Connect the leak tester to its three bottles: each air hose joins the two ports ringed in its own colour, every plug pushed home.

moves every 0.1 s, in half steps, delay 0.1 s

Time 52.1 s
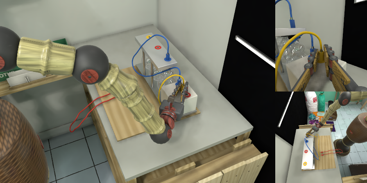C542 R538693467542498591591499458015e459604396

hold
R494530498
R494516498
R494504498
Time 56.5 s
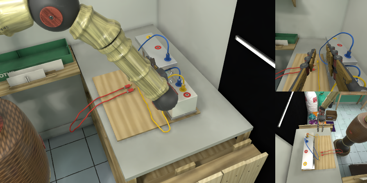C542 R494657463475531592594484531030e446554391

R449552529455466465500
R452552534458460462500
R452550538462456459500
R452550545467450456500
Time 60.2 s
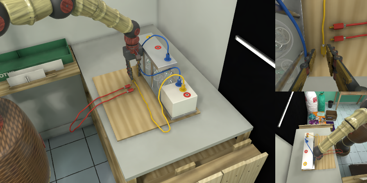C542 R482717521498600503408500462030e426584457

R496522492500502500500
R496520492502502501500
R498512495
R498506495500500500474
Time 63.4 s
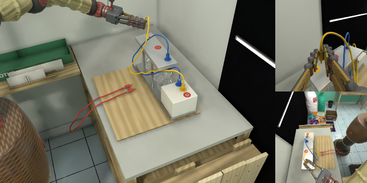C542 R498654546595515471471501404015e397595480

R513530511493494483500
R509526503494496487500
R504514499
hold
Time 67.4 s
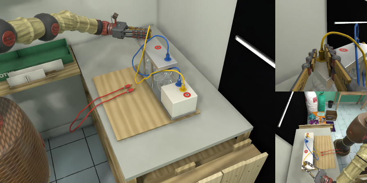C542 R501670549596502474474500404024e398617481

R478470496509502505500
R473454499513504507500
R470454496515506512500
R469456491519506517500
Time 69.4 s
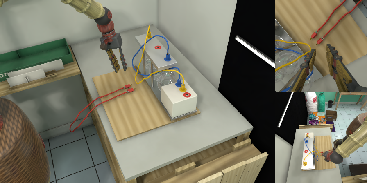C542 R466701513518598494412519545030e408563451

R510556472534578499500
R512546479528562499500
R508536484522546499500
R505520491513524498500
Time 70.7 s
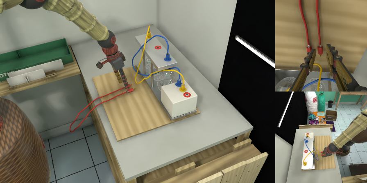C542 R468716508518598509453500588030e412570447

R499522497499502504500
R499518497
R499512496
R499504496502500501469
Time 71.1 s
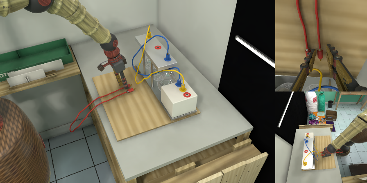C542 R468721508516598508454500589030e413573449

R499500496
R499500497
hold
hold
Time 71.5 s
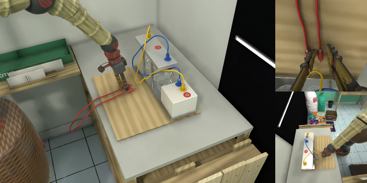C542 R468722508515598508454500589029e414574449

hold
hold
hold
hold
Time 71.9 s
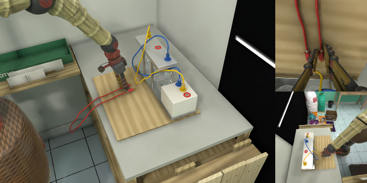C542 R468722508515598508454500589017e414574449

hold
hold
R500496494
hold
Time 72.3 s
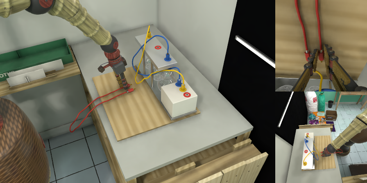C542 R468722508515598508454500589016e414574449

hold
hold
R498484493501510504500
R498472489504522508500
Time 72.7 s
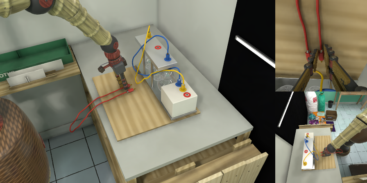C542 R468722507515599508455500589016e414573448

R497460484506538513500
R495458477507550517500
R498450476510560520500
R500444477513568524500
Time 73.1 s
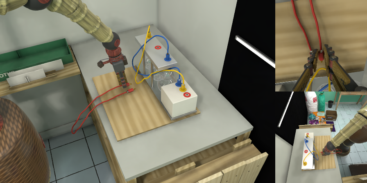C542 R468715504508599509483493598016e415567444

R502438477516574527500
R505432479517576529500
R510430482522578529500
R514426486525578530500
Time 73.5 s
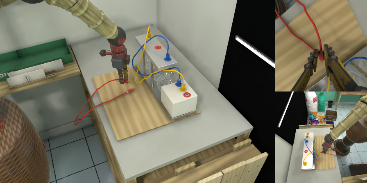C542 R468703500497598519537483591016e417557435

R519424488527576531500
R525422490532572530500
R530424494535566527500
R537424496538562524500
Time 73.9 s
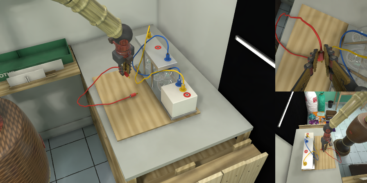C542 R473688498493590542582481554016e418549423

R542424500539558522500
R548428502542554519500
R553432506543548515500
R557438507545544512500
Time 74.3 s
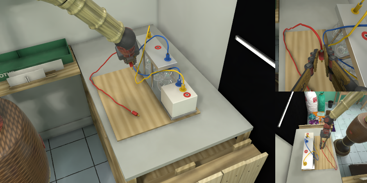C542 R482673499503574567598486512015e415548414

R559444513545540510500
R560452515545538505500
R561464520542534500500
R562476522539532499500
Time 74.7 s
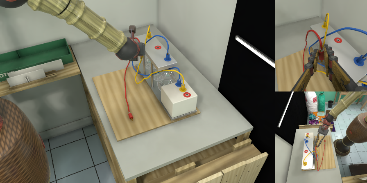C542 R495662502520551583598494480015e414554410

R560492528533528497500
R557500535532524494500
R548508545528518493500
R536508549526514492500
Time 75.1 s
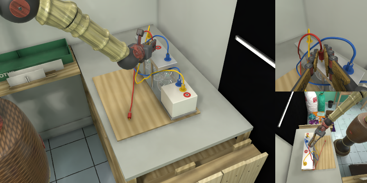C542 R508661509537530588592499462015e418567413

R521502548524508492500
R509498539520502492500
R500496523
R497496508
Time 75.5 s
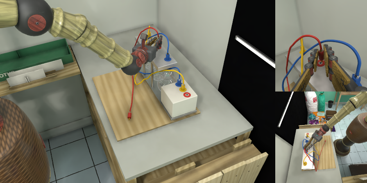C542 R513662518542515590591500458014e420577418

hold
hold
hold
hold
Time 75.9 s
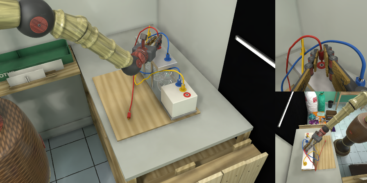C542 R513662519542515590591500458014e420577418

hold
hold
R498498495
R496502494
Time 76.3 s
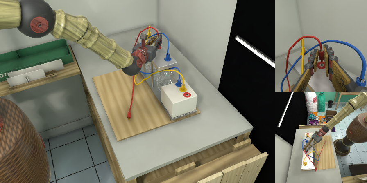C542 R513662519542515590591500458015e420577418

R496506494
R496508494
R499506497
R500504500
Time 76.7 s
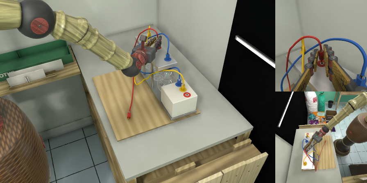C542 R512664518542515590591500458015e420578418

R501504503
R500506500
R500510500
R498514499
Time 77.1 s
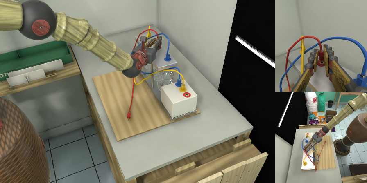C542 R512665519542514590591500458014e421580419

R499524497
R499536497
R497546497
R495556496
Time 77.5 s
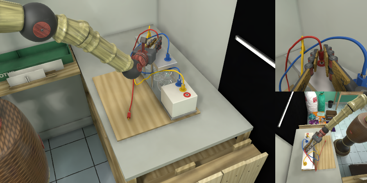C542 R513665519542511590591500458014e423583420

R495566496
R494574494491502507500
R494574494
hold
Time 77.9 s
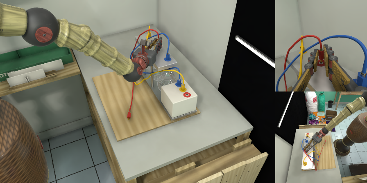C542 R513666519542507590591499458014e424586420

hold
hold
hold
hold
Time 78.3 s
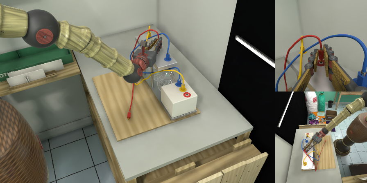C542 R513666519542506591591499458014e424587420

hold
R491554495
R491536495
R491520495
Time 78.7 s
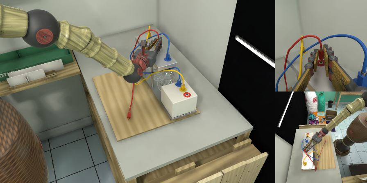C542 R513666519542508590591499458014e423585420

R492506493
R490494492
R490486492
R490484492
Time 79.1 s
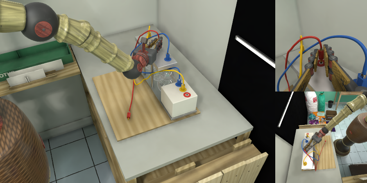C542 R513666519542514590590500457014e421579419

hold
hold
hold
hold
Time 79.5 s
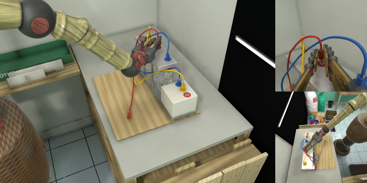C542 R512664519542514589590500457014e421578419

hold
R498496495506500496500
R497498490512500491500
R498502489517500489500
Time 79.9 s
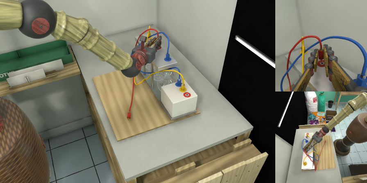C542 R512664519542512590590499457014e421580419

R498502489519500488500
R497504490517500489500
R497504490512500491500
R499502496
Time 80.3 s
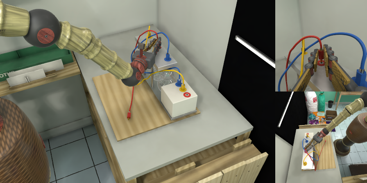C542 R512665517543498590590497457014e423588419

R500500500
R501502503
R499504502
R499506497
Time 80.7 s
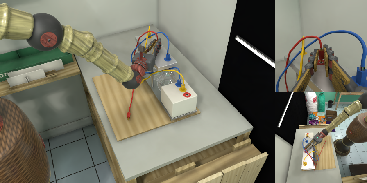C542 R512667518543496590590497457014e423590419

R499506496
R499516497
R499524497
R499534497
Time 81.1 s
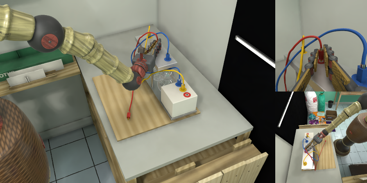C542 R512668517542495590590496457014e424592420

R499542496
R499550496
R498558495
R496558494
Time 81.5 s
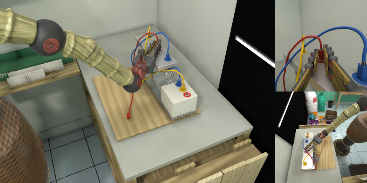C542 R512669518543494590590495456014e425595421

R506502502500500500500
hold
R505496498507498498500
R505494498
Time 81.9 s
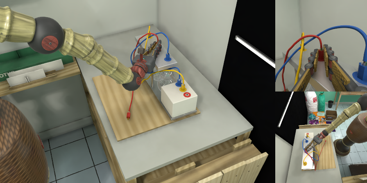C542 R512670518543498590590495457014e424592421

hold
hold
R503492497
R501492496
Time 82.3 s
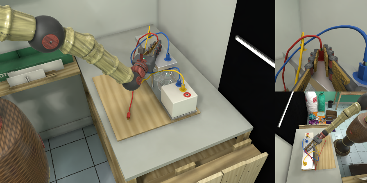C542 R512670518543498590590495457014e424592420

R501492496508500496500
R503490497
hold
R503490497507500498510
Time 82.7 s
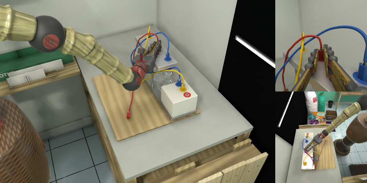C542 R512670518543497590590495457014e424592420

hold
hold
hold
hold
hold
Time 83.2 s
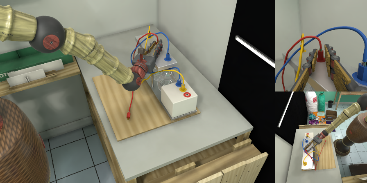C542 R513669518544495590590495456024e424592420

R501494498
R494488487497496501500
R486480467490494505500
R476472447481492512500
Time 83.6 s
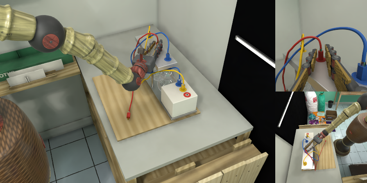C542 R512668516543498590590495457024e423588418

R464472434472490518500
R448478431464484519500
R431496431456476523506
R427516431447472524500
